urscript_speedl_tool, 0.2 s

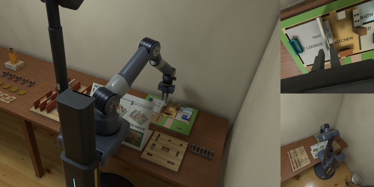R 251 975 1341, 0 100 0, 91 0 -41, 16. Base. Camera 1062, 5 57 82, 100 -8 0

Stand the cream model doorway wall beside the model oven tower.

speedl(in_tool([-0.032, -0.129, -0.127, 0.00, 0.04, 0.00]), a=5)
rq_move(194)
set_base([0.000, 0.000, 0.00])
